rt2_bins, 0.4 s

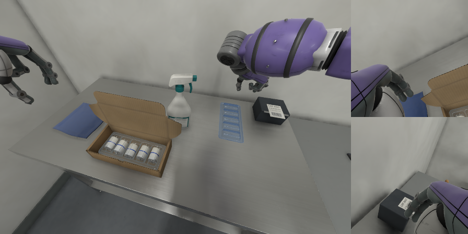R 621 -292 189, 29 -14 -95, -12 -99 10, 44, tips 15 18 125, 23 76 125, 6 76 125, -10 40 66. L 430 321 320, 0 0 -100, -100 0 0, 59, tips 15 -9 124, 23 -83 125, 6 -84 125, -10 -40 66. Base. Head 0 47. Camera 172 0 496, 68 0 -73, 0 -100 0

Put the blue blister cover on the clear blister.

0 124 136 61 136 148 104 138 128 128 128 128 128 128 128 128 128 128 128 128 128 128 128 128 128 128 98 128 128 128 128 128 128 128 128 128 128 128 128 128 128 128 128 128
